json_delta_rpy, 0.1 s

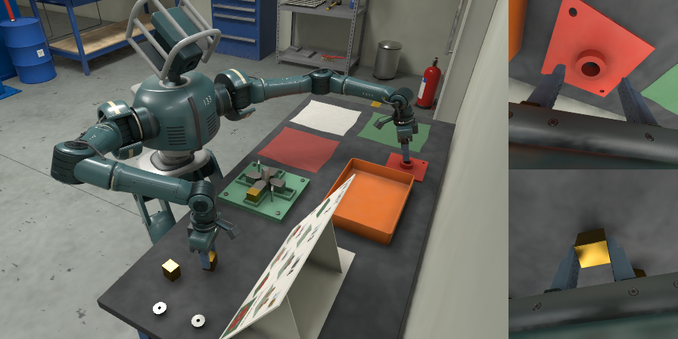R 492 -174 39, 1 -1 -100, 62 -78 1, 36. L 507 635 68, 19 18 -97, -65 76 1, 70. Base. Camera 1116 -477 819, -66 48 -58, 59 81 -1

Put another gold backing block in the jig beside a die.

{"right": {"position": {"x": 0.3, "y": 4.3, "z": 17.2}, "rotation": {"roll": 0.0, "pitch": 0.1, "yaw": -0.2}, "grip": 0.01}}
